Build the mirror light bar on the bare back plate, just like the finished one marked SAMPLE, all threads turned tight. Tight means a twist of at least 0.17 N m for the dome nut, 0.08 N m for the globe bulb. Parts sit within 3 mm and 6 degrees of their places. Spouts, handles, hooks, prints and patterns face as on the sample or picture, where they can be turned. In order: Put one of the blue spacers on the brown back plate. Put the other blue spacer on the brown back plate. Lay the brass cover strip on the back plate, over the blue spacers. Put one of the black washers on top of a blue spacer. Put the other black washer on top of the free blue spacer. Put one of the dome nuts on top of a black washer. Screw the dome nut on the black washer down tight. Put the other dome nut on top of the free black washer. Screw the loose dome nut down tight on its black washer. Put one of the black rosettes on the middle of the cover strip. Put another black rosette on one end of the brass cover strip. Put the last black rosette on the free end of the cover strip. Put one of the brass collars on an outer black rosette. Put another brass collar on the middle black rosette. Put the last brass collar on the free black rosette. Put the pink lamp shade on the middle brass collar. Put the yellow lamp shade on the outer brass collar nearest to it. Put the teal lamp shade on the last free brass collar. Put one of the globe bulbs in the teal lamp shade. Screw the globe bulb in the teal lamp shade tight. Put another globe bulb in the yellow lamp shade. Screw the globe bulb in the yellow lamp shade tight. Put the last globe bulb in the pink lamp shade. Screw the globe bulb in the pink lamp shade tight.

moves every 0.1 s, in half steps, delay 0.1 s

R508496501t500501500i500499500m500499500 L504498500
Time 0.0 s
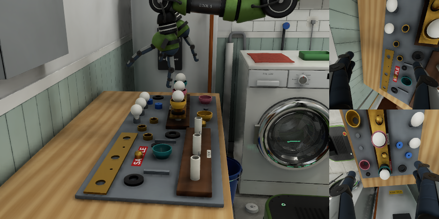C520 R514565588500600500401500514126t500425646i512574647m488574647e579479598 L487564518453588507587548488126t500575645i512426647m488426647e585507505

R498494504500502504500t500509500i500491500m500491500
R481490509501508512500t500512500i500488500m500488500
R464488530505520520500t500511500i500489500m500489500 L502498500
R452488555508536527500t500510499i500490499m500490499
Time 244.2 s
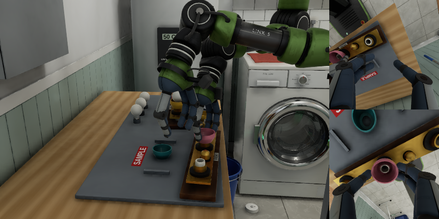C520 R527594461500600500556500583054t500464645i512536647m488535647e604528528 L505573420500600500433500426042t500530646i512471647m488471646e602528423

R503468512t500492500i500507500m500508500
R506456534m500506500
R510458563
R516474593
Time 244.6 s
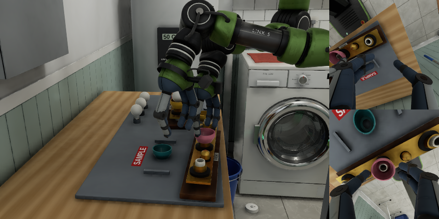C520 R527589463500600500556500583067t500458645i512542647m488542647e606529529 L505573420500600500433500426042t500530646i512471647m488471646e602528423

R517490611m500501500
R518504621
R518512623
R518516623502500500500
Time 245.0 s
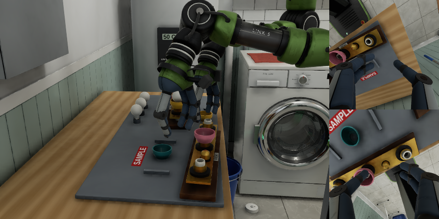C520 R529586481500600499556501583070t500456645i512543647m488543647e616529536 L505573420500600500433500426042t500530646i512471647m488471646e602528423

R518516621
R518514621
R518514621
R518516621
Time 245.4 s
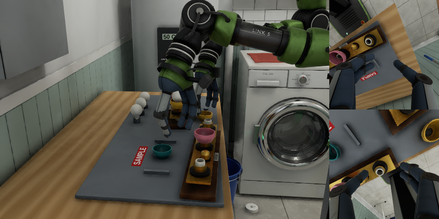C520 R532589504500600499556500583070t500456645i512543647m488543647e626527536 L505573420500600500433500426042t500530646i512471647m488471646e602528423

R518516621
R518518621
R516522619
R515530605
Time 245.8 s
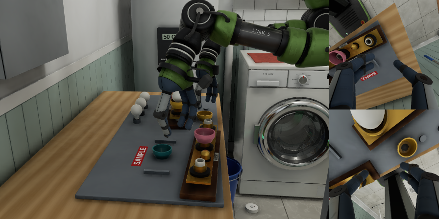C520 R535592526500600499556501583070t500456645i512543647m488543647e630527531 L505573420500600500433500426042t500530646i512471647m488471646e602528423

R512538587
R508540557
R506536532
R505524512
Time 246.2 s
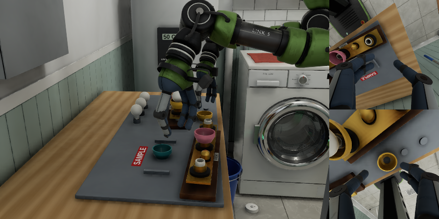C520 R537598543500600499556501583070t500456645i512543647m488543647e626527527 L505573420500600500433500426042t500530646i512471647m488471646e602528423

hold
hold
hold
hold
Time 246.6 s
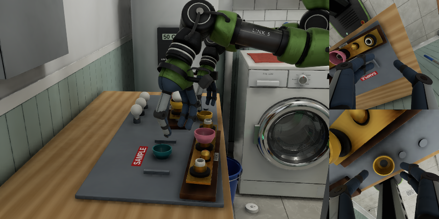C520 R538602544500600500556500583070t500456645i512543647m488543647e626527527 L505573420500600500433500426042t500530646i512471647m488471646e602528423

hold
R500508500
R498520498
R498530498500498502500
R500534500
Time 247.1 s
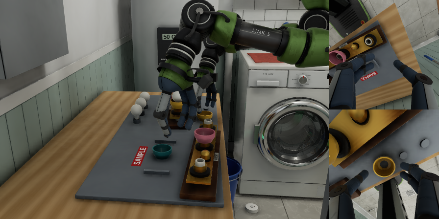C520 R537604544500600500556500583070t500456645i512543647m488543647e625527527 L505573420500600500433500426042t500530646i512471647m488471646e602528423

R502532500
R502526500
hold
R502506500
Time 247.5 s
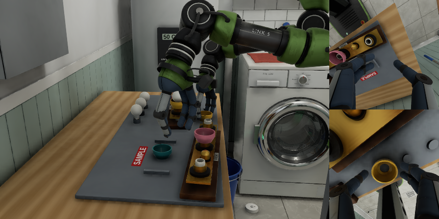C520 R537609544500600500555500583070t500456645i512543647m488543647e624528528 L505573420500600500433500426042t500530646i512471647m488471646e602528423

hold
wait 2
Rt500505500i500496500m500496500
Ri500495500m500495500
Rt500505500m500495500
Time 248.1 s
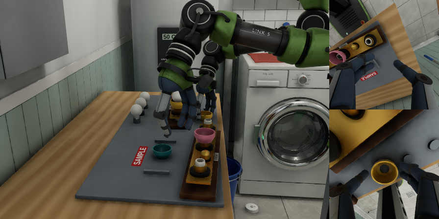C520 R537610544499600500555500583067t500458645i512542647m488542647e623528528 L505573420500600500433500426042t500530646i512471647m488471646e602528423

Rt500505500i500495500m500495500
Rt500505500i500495500m500495500
Rt500505500i500495500m500495500
Rt500505500i500495500m500495500
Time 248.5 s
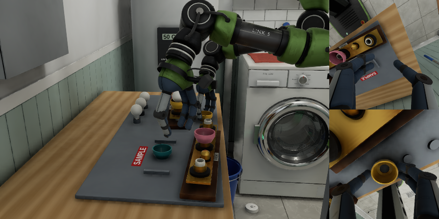C520 R537610544499600500555500583056t500464645i512536647m488536647e623528528 L505573420500600500433500426042t500530646i512471647m488471646e602528423

Rt500499500i500495500m500500499
Rt500502500i500498500m500498500
Rt500507499i500496499m500495499
Rt500512498i500493498m500492499
Rt500512498i500492498m500491499
R502496498t500512498i500491499m500490499
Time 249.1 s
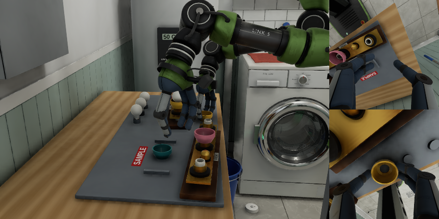C520 R537610544499600500555500583052t500465645i512534647m488535646e623528528 L505573420500600500433500426042t500530646i512471647m488471646e602528423

R501488486i500491499
R500476472
R499462450i500491498
R497448430
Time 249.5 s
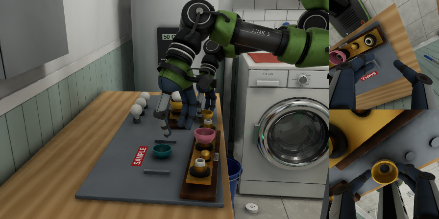C520 R537607541499600500555500583052t500466645i512534647m488535647e625528528 L505573420500600500433500426042t500530646i512471647m488471646e602528423

R496440412
R495434399
R493432393
R493432393
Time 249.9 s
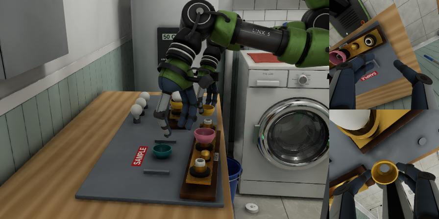C520 R536597525500600501555500583052t500466645i512534647m488535647e630527530 L505573420500600500433500426042t500530646i512471647m488471646e602528423

R495434391
R495440393
R495464399
R496494414
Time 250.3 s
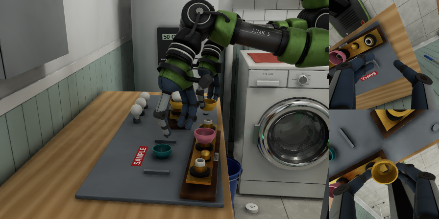C520 R534585505499600501555500583052t500466645i512534647m488535647e630527536 L505573420500600500433500426042t500530646i512471647m488471646e602528423

R496518442
R500528470
R501522490
hold
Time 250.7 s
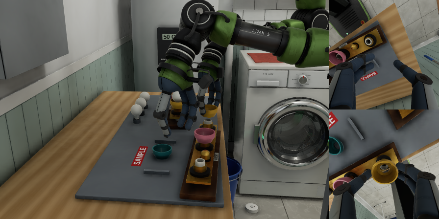C520 R534588495500600501555500583052t500466645i512534647m488535647e625527538 L505573420500600500433500426042t500530646i512471647m488471646e602528423

hold
hold
R502504500498502498500
R500508500
R500514500
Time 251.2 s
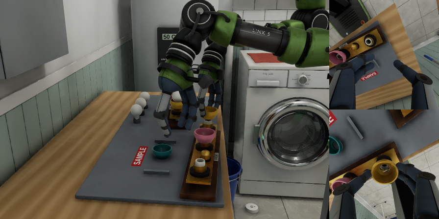C520 R534589495500600500555500583052t500466645i512534647m488535647e625527538 L505573420500600500433500426042t500530646i512471647m488471646e602528423

R502518500
R502520500
R504518500
R502512500
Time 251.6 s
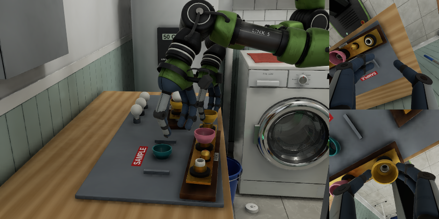C520 R533592495501600499556500583052t500466645i512534647m488535647e624528538 L505573420500600500433500426042t500530646i512471647m488471646e602528423

hold
hold
hold
hold
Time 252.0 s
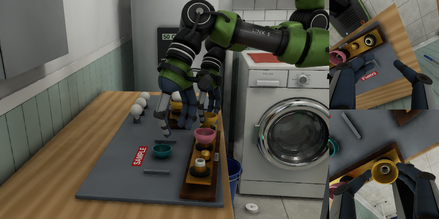C520 R533594495500600499556500583052t500466645i512534646m488535647e624528538 L505573420500600500433500426042t500530646i512471647m488471646e602528423

hold
hold
R504502500
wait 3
Rt500506499i500496499m500495499 L499506514t500508500i500492500m500492501
R502500500500498500500t500500501i500499500m500499500 L498516530t500515500i500486500m500486501
Rt500498500i500501500m500502500 L492528554500502502500m500487500
R502498500t500497500i500503500m500503500 L491540572i500491500
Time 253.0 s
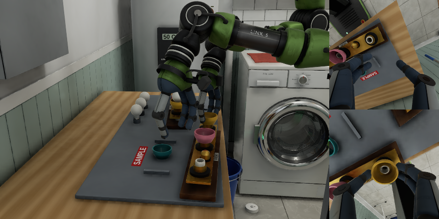C520 R533594495500600499555500583054t500464646i512534646m488536647e624528538 L505574423500600500432500426060t500539646i512462647m488462647e602529423

R502484502t500497499i500504500m500504500 L486548589500504500500
R500464504500502500500t500493500i500507500m500506500 L485554599
R491440517t500495500m500504500 L483556605
R480426535t500496500m500503500 L485558605500502500500
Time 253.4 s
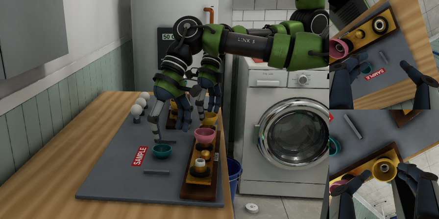C520 R533590496501600499556500583063t500459645i512539647m488540647e624528538 L502584439500600500431500428071t500545646i512457647m488457646e597529423

R462432562 L485558605
R448448585t500499500 L485558603502504502500
R437472600 L486552595
R433486606502502500500 L486546581502502500500
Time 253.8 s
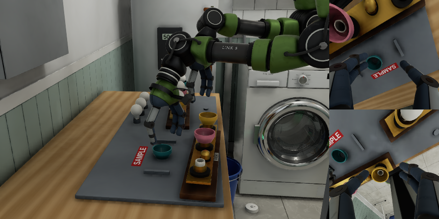C520 R526579507501600499556501583068t500457645i512542646m488542647e622528535 L499594458500600499430499429071t500545646i512457647m488457646e587528428

R433496608 L490536561
R432498610 L493528542500502500500
R434498610 L499516522
R435498608
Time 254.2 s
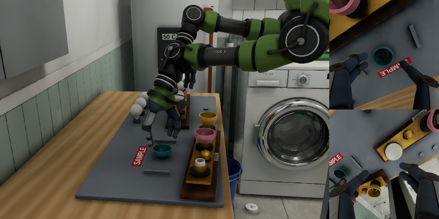C520 R513578527501600499557500582068t500457645i512542646m488542647e610529533 L497601469500600499429499429071t500545646i512457647m488457646e580527434

R433498608
R433498608502502502500
R433498608
R433498608
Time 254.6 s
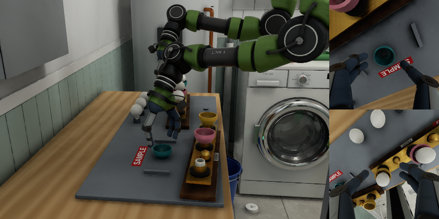C520 R501578547500600499557500582068t500457645i512542646m488542647e595527537 L497602469500600499429499430071t500545646i512457647m488457646e579526435

R433496608
R433498608502502500500
R435508606
R437522600
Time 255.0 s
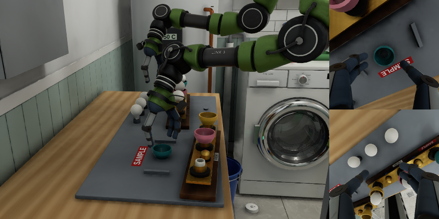C520 R488579567500600500558500582068t500457645i512542646m488542647e580522546 L497602470500600499429499430071t500545646i512457647m488457646e579527435

R450544581
R464560558
R482560531
R493546514
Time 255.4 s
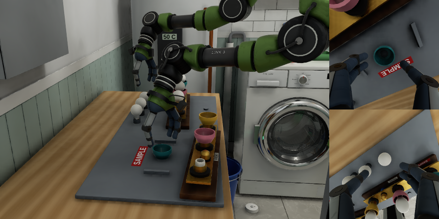C520 R479587581501600500558500582068t500457645i512542646m488542647e565514556 L497602470500600499429499430071t500545646i512457647m488457646e579527435

R502526502
hold
hold
hold
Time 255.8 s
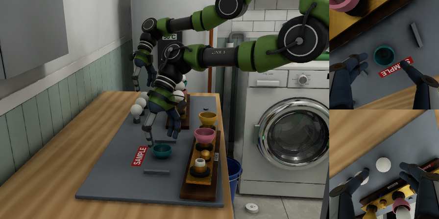C520 R478592583500600500558500582068t500457645i512542646m488542647e562511558 L497602470500600499429499430071t500545646i512457647m488457646e579527435

hold
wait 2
R500496496 L502498496
hold
R500496496
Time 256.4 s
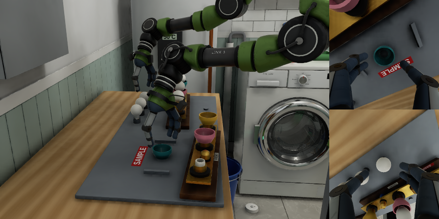C520 R478592582500600500558500582068t500457645i512542646m488542647e562511558 L497602469500600499429499430071t500545646i512457647m488457646e579527435

hold
hold
L500510498
L500522498502500500500
L500532498
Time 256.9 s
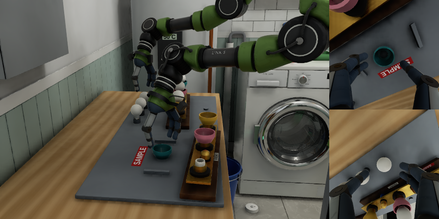C520 R478592582500600500558500582068t500457645i512542646m488542647e562511558 L497603469500600499429499430071t500545646i512457647m488457646e579527435

L500536498
L500532498
L502526498
L502514498
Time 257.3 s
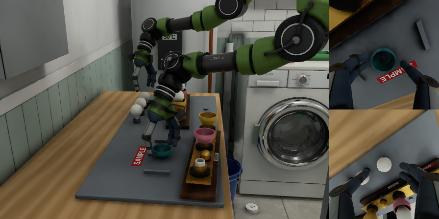C520 R478592582500600500558500582068t500457645i512542646m488542647e562511558 L496609469500600500429500429071t500545646i512457647m488457646e578526436

hold
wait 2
Lt500496500i500505500m500505500
hold
Lt500495500i500505500m500505500
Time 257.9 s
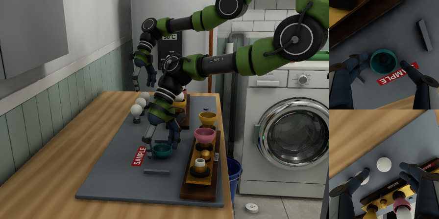C520 R478592582500600500558500582068t500457645i512542646m488542647e562511558 L496610469500600500429500430070t500544646i512457647m488457646e577526436

Lt500495500i500505500m500505500
Lt500495500i500505500m500505500
Lt500495500i500505500m500505500
Lt500495500i500505500m500505500
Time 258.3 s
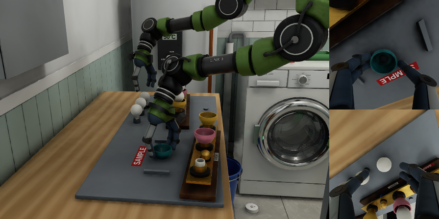C520 R478592582500600500558500582068t500457645i512542646m488542647e562511558 L496610469500600500429500430058t500538646i512463647m488463646e577526436

Lt500495500i500505500m500505500
Lt500498499i500502499m500501500
Lt500494498i500504499m500504499
Lt500489498i500508499m500507499
Lt500488498i500509499m500508499
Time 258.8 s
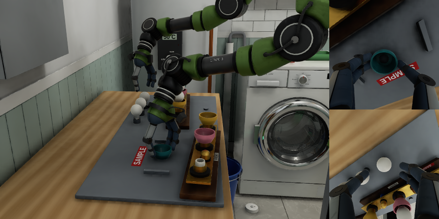C520 R478592582500600500558500582068t500457645i512542646m488542647e562511558 L496610469500600500429500430053t500536645i512466647m488466647e577526436

L502492500m500509499
L502476500i500510498
L502454498
L502430498
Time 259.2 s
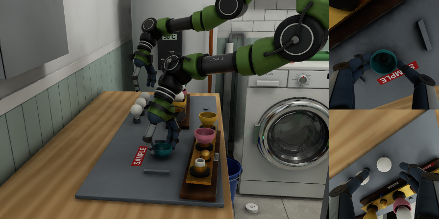C520 R478592582500600500558500582068t500457645i512542646m488542647e562511558 L496609469500600500429500429051t500534645i512466647m488466647e578526436

L507416488
L516408471500498500500
L530422444
L546452419
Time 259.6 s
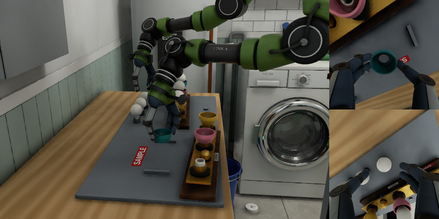C520 R478592582500600500558500582068t500457645i512542646m488542647e562511558 L497595468500600500429500429051t500534645i512466647m488466647e582527433

L555478401500498500500
L559492394500496500500
L559496394
L559498394498496500500
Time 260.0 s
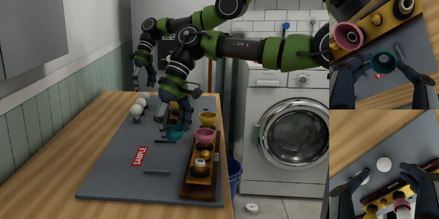C520 R478592582500600500558500582068t500457645i512542646m488542647e562511558 L506588452499600501430500428051t500534645i512466647m488466647e595529424

L557500402
L550500413498498500500
L541500429500498500500
L530502446
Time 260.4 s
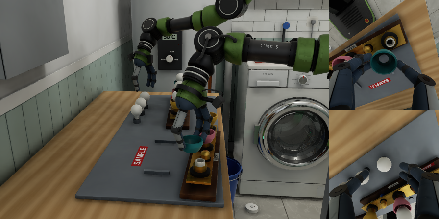C520 R478592582500600500558500582068t500457645i512542646m488542647e562511558 L516588434500600501432500427051t500534645i512466647m488466647e610527419

L520504467
L511502485
L504500494498500500500
hold
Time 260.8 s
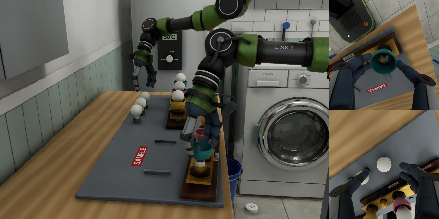C520 R478592582500600500558500582068t500457645i512542646m488542647e562511558 L520589427500600501432500427051t500534645i512466647m488466647e616526419

hold
hold
L500504500
L500508502502498500500
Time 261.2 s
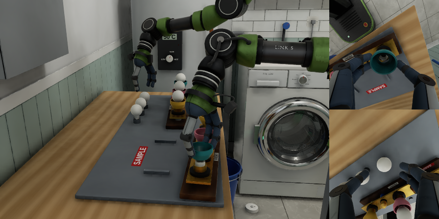C520 R478592582500600500558500582068t500457645i512542646m488542647e562511558 L520589426500600500432500427051t500534645i512466647m488466647e616526419

L500512502
L502514500
L502516498
L502516498
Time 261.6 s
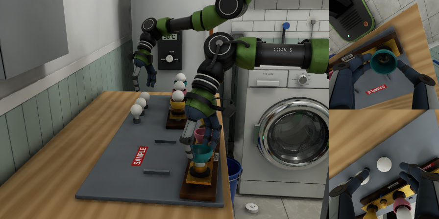C520 R478592582500600500558500582068t500457645i512542646m488542647e562511558 L520591427500600501433501426051t500534645i512466647m488466647e615527419

L502514500
L502512500
L502508500
hold
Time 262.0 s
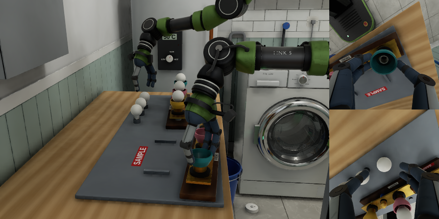C520 R478592582500600500558500582068t500457645i512542646m488542647e562511558 L520594427500600501433501426051t500534645i512466647m488466647e615527419

hold
R500510498t500504500i500496500m500496500 Lt500492499i500507499m500507499
R500524496t500505500i500495500m500495500 Lt500497500i500502500m500502500
R500538496t500505500i500495500m500495500 Lt500501500i500499500m500499500
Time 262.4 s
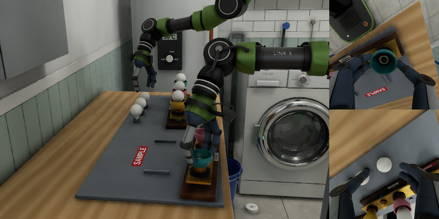C520 R478593582500600500558500582065t500458645i512541646m488540647e562511558 L520594427500600501433501426052t500535645i512466647m488466647e615527419

R502542498t500504500 Lt500502500i500498500m500498500
R500538498t500512498i500491499m500491499 Lt500503500i500497500m500497500
R502530500500502502500t500504500i500497500m500497500 Lt500504500i500496500m500495500
R502518498t500499500i500500501m500501500 L502500498t500506500i500494500m500494500
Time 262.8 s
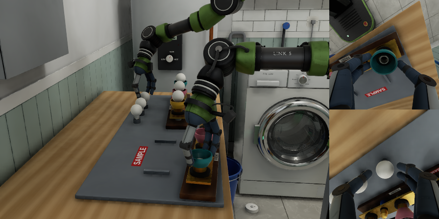C520 R478601582500600500558500582050t500467645i512534646m488534646e558508560 L520594427500600501433501426057t500537645i512464647m488464647e615527419

Ri500503500m500503500
R502500498500500500500i500502500 L502500498
Rm500501500
hold
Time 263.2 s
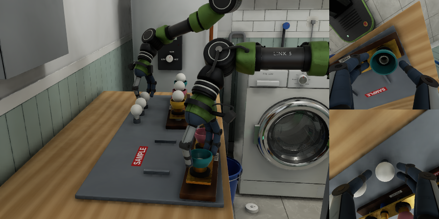C520 R478603582500600500558500581055t500464645i512535646m488536646e557507561 L520594427500600501433501426067t500543645i512459647m488459647e615527419

hold
Rt500504500i500496500m500496500
Ri500495500m500495500
Rt500505500
Rt500504500i500495500m500495500
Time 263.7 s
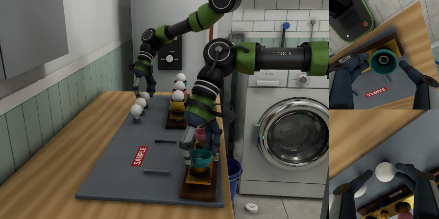C520 R478602582500600500558500581049t500467645i512532647m488533646e556506561 L520594427500600501433501426067t500543645i512458647m488459647e615527419

Rt500504500i500495500m500495500
Rt500504500i500495500m500495500
Rt500504500i500495500m500495500
Rt500504500i500495500m500495500
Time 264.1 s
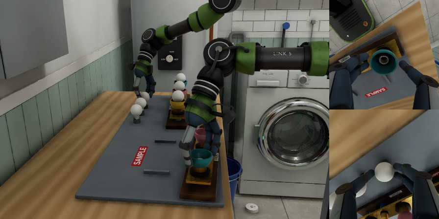C520 R478602582500600500558500581039t500471645i512527647m488528647e556506561 L520594427500600501433501426067t500543645i512458647m488459647e615527419

Rt500501500i500499500m500499500
Rt500504499i500497499m500497499
Rt500508498i500495498m500495498
Ri500494498m500494498
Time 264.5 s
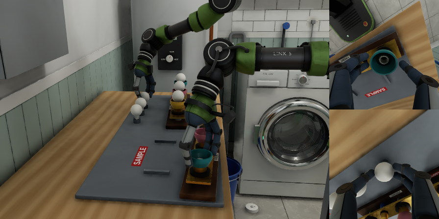C520 R478602582500600500558500581038t500472645i512526647m488527647e556506561 L520594427500600501433500426067t500543645i512458647m488459647e615527419

R502494498t500509498i500493499m500493499 L502496498
R502480498m500494499 L502482498500498502500
R504462496 L502464496500494502500
R507438488500496500500 L505446490500478500500
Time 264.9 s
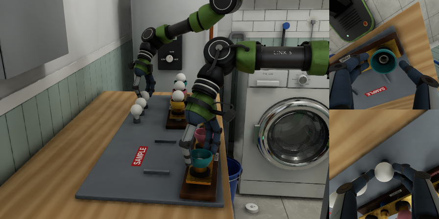C520 R478601582500600500558500581036t500473645i512526647m488526646e557507561 L520593427499600501433500425067t500543645i512458647m488459647e615527419

R510420475500490500500 L507438480500462500500
R516416447500480500500 L510450473500442500500
R523424419500472500500 L512472467500430500500
R529446396500464500500 L513488463500422498500
